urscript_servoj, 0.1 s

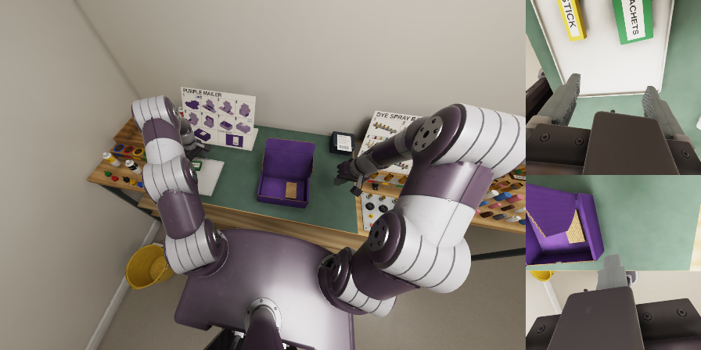R joints 12 14 25 111 30 27 -41, 416 -212 1066, 14 21 -97, 5 -98 -20, 0. L joints 31 54 6 84 0 38 43, 462 427 968, -3 -1 -100, 96 -29 -2, 84. Torso joints 823. Base. Camera 11 14 1684, 52 10 -85, 19 -98 0
servoj([0.2134, 0.2510, 0.4325, 1.9397, 0.5251, 0.4786, -0.7170]) # right
rq_move(255) # right
servoj([0.5343, 0.9378, 0.1069, 1.4594, -0.0059, 0.6638, 0.7469]) # left
rq_move(26) # left
set_torso([0.823])
set_base([0.000, 0.000, 0.0000])

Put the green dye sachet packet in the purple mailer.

servoj([0.2128, 0.2515, 0.4319, 1.9397, 0.5230, 0.4787, -0.7146]) # right
servoj([0.6134, 1.0863, 0.0420, 1.2414, -0.0104, 0.7697, 0.9411]) # left
